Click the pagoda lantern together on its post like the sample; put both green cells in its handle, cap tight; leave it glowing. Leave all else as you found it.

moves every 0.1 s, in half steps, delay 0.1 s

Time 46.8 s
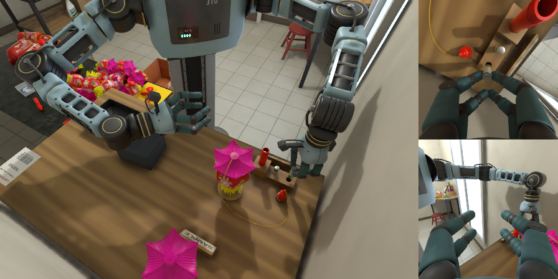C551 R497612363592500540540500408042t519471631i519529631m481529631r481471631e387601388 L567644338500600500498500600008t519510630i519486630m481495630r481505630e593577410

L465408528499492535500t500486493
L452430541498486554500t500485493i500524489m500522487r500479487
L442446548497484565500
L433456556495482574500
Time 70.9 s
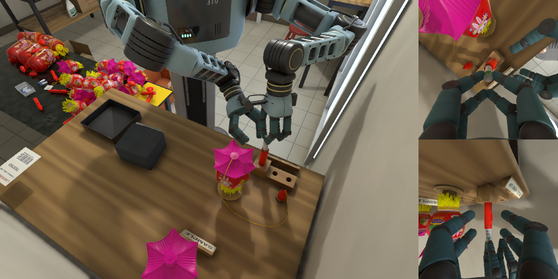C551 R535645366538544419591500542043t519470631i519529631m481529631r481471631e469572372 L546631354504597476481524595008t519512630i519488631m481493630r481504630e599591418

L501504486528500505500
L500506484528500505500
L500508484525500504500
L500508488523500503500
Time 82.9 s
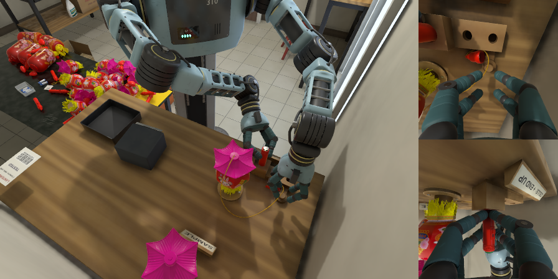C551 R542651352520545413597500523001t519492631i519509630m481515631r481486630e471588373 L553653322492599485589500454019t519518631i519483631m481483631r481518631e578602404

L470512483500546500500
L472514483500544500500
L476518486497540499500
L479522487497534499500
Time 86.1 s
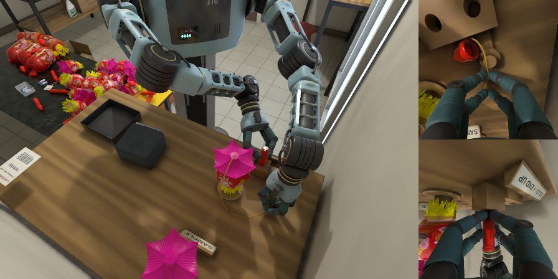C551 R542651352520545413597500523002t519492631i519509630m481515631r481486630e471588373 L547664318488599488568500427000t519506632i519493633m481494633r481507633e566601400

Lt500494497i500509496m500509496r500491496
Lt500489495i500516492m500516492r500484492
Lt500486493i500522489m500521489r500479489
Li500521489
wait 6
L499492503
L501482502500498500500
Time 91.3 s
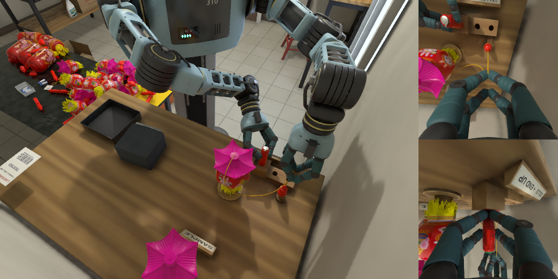C551 R542651352520545413597500523001t519492631i519509630m481515631r481486630e471588373 L552621320493599484591500459000t519505632i519494633m481495632r481505632e576586400

hold
hold
hold
hold
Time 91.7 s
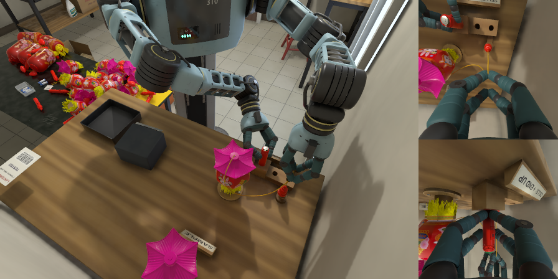C551 R542651352520545413597500523001t519492631i519509630m481515631r481486630e471588373 L552621320493599484591500459000t519505632i519494633m481495632r481505632e576586400

hold
L500500500
L502502499
L502504499
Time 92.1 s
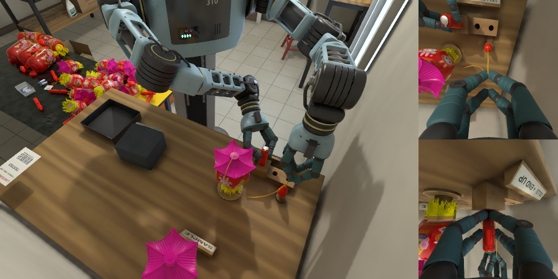C551 R542651352520545413597500523001t519492631i519509630m481515631r481486630e471588373 L552621320493599484591500459000t519505632i519494633m481495632r481505632e576586400

L503504498
L503504496
L501504497
L501504497
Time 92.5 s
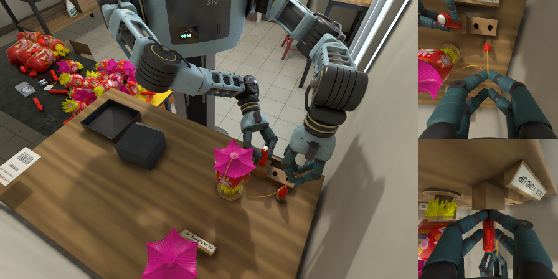C551 R542651352520545413597500523001t519492631i519509630m481515631r481486630e471588373 L553622319493599484591500459000t519505632i519494633m481495632r481505632e576586400

L500504500
L500506500
L499508503
L499510503
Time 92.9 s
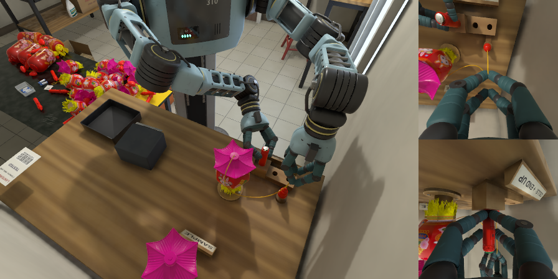C551 R542651352520545413597500523001t519492631i519509630m481515631r481486630e471588373 L553623319493599484591500459000t519505632i519494633m481495632r481505632e575586400

L499512503
L498512501
L498512501
L498512501
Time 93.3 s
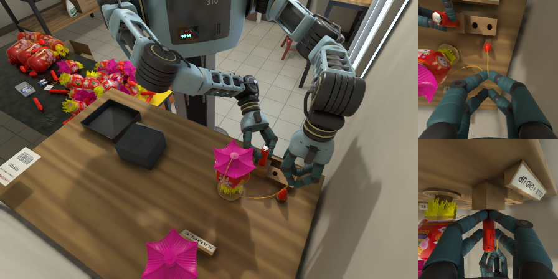C551 R542651352520545413597500523001t519492631i519509630m481515631r481486630e471588373 L553625319493599484591500459000t519505632i519494633m481495632r481505632e576587400

hold
L499506503
L499502503
hold
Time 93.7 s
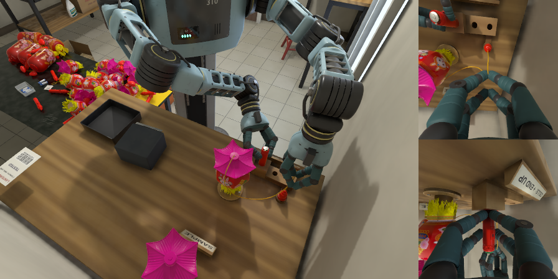C551 R542651352520545413597500523001t519492631i519509630m481515631r481486630e471588373 L553626319493599484591500459000t519505632i519494633m481495632r481505632e576588400

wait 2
L499502498
L500514484492500502500
L500530468485500506500
L500544454480500509500
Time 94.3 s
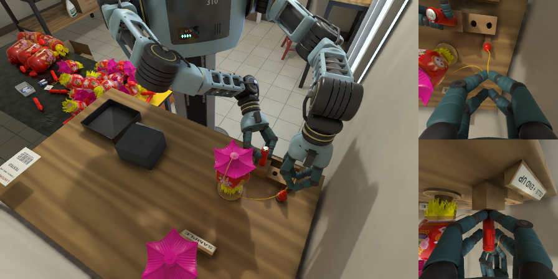C551 R542651352520545413597500523001t519492631i519509630m481515631r481486630e471588373 L553628317492598482591500459000t519505632i519494633m481495632r481505632e575588400

L500552447478500510500
L501554444476500511500
L500550447475500509500
L502536462
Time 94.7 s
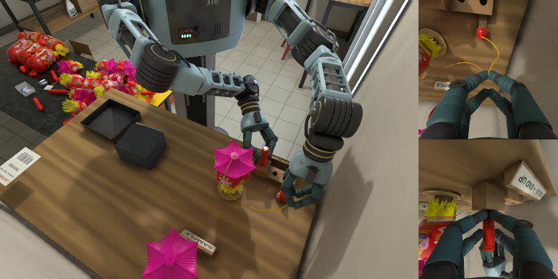C551 R542651352520545413597500523001t519492631i519509630m481515631r481486630e471588373 L553635309487595472591501459000t519505632i519494633m481495632r481505632e574591400

L500520479
hold
hold
hold
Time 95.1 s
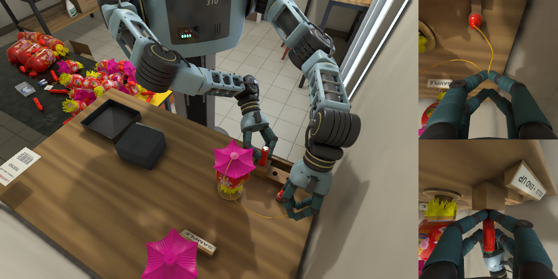C551 R542651352520545413597500523001t519492631i519509630m481515631r481486630e471588373 L553639305485593466591500459000t519505632i519494633m481495632r481505632e572593399

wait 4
Lt500489494i500518490m500518490r500482490
Lt500502498i500503496m500503496r500497496
Lt500520500i500482499m500482499r500518499
Lt500527500i500472499m500472499r500528499
Lt500525500i500473500m500474500
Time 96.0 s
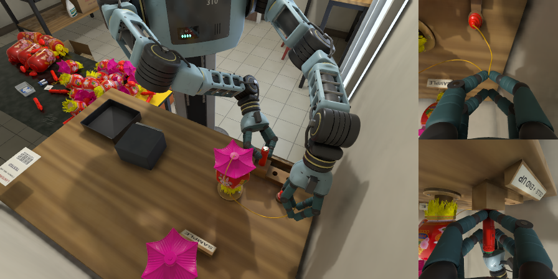C551 R542651352520545413597500523001t519492631i519509630m481515631r481486630e471588373 L553639305485593466591500459003t519511631i519492631m481492631r481508631e572593399

Lt500513499
Lt500504499i500493499
hold
hold
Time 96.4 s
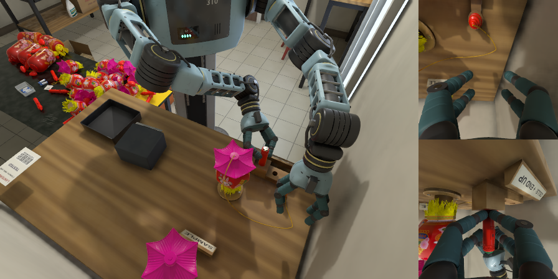C551 R542651352520545413597500523001t519492631i519509630m481515631r481486630e471588373 L553639305485593466591500459052t519534631i519466631m481467631r481533631e572593399

L498496501
L499494510502506499500
L501494534506522494500
L503496558512540489500e529514516
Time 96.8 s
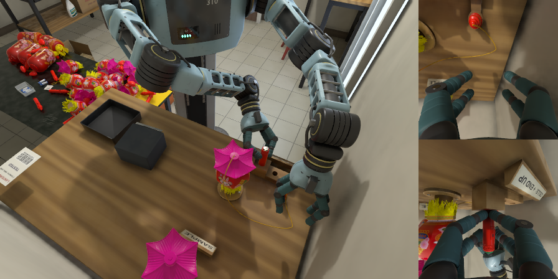C551 R542651352520545413597500523001t519492631i519509630m481515631r481486630e471588373 L553638305485593467591500458052t519534631i519466631m481466631r481534631e573593400

L504498578516554487500
L506498586519560485500
L507498590521564484500
L505498587520566482500
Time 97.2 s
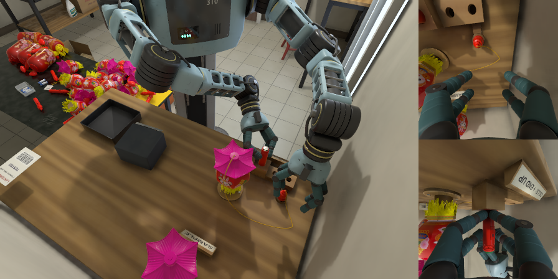C551 R542651352520545413597500523001t519492631i519509630m481515631r481486630e471588373 L554638315484596476579498438052t519534631i519466631m481466631r481534631e578595402

L501500575518568483500
L500504557515570485500
L497506536512574489500
L497506520509576491500
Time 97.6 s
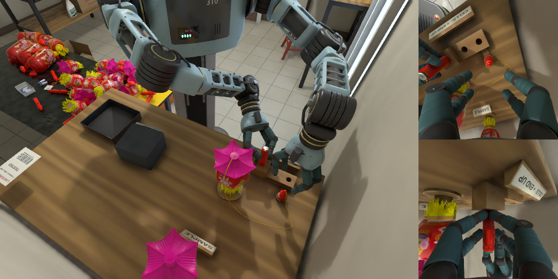C551 R542651352520545413597500523001t519492631i519509630m481515631r481486630e471588373 L554638327488599490552498415052t519534631i519466631m481466631r481534631e583596405

L496504509505578493500
L496504505502580492500
L495506503501580493500
L494506501499580494500
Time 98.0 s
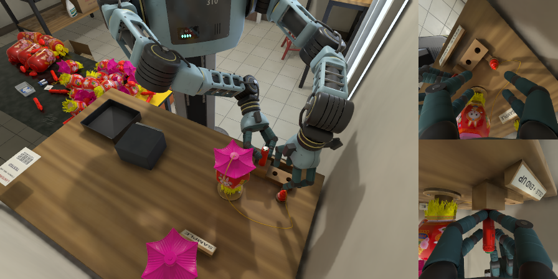C551 R542651352520545413597500523001t519492631i519509630m481515631r481486630e471588373 L554639329490599499513500401052t519534631i519466631m481466631r481534631e581594403

L496506500498578492500
L496508500498578492500
Rt500532477i500456458 L496508500498580492500
L494508501496580493500
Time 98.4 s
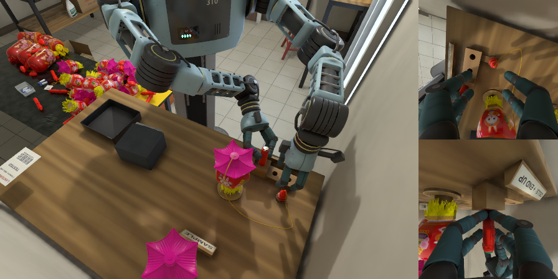C551 R542651352520545413597500523001t519492631i519509630m481515631r481486630e471588373 L554641329495600502466500406052t519534631i519466631m481466631r481534631e578592402

L494508501494580494500
L496508500495576496500
L496506500495572496500
L496506500495560496500
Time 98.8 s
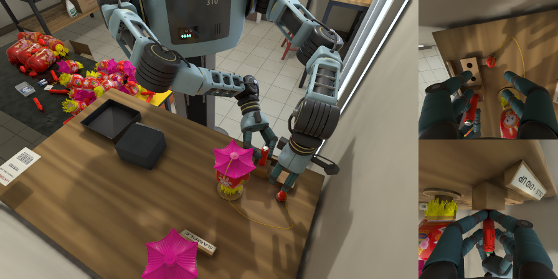C551 R542651352520545413597500523001t519492631i519509630m481515631r481486630e471588373 L553642329498600501430500428052t519534631i519466631m481466631r481534631e578592401

L497504502496540497500
hold
L498500501500508500500
hold
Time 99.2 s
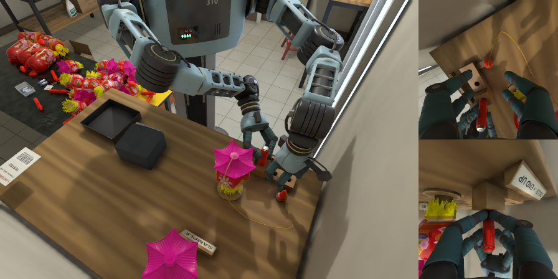C551 R542651352520545413597500523002t519492631i519509630m481515631r481486630e471588373 L553643329500600499416500445052t519534631i519466631m481466631r481534631e578592402

hold
hold
L499514503504500503500t500495500i500505500m500505500r500495500
L500532500510500506500
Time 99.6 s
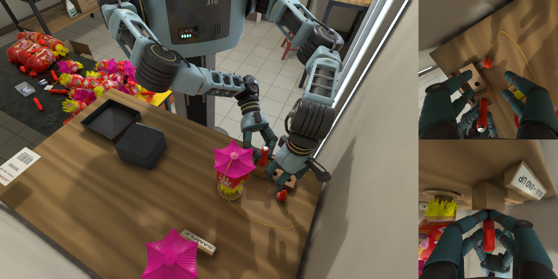C551 R542651352520545413597500523002t519492631i519509630m481515631r481486630e471588373 L553643329500600500416500446052t519534631i519466631m481466631r481534631e578592401

L500546500514500508500t500495500m500505500r500495500
L500552500515500510500t500495500i500505500m500505500r500495500
L500548500511500508500t500495500i500505500m500505500r500495500
L501544502508500507500i500505500
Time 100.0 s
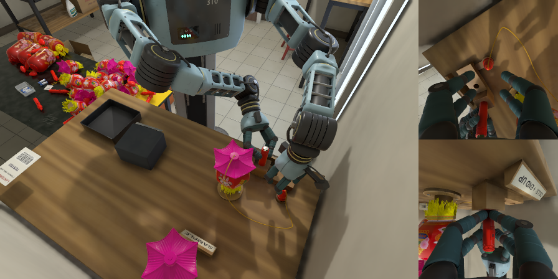C551 R542651352520545413597500523002t519492631i519509630m481515631r481486630e471588373 L553650329495600507416500446040t519527631i519472631m481472631r481528631e572594400

L501538502t500497500i500505500m500505499r500495499
L499534503503500501500t500500501i500501500m500501500r500499500
L498530501t500500501
L499528503t500501500
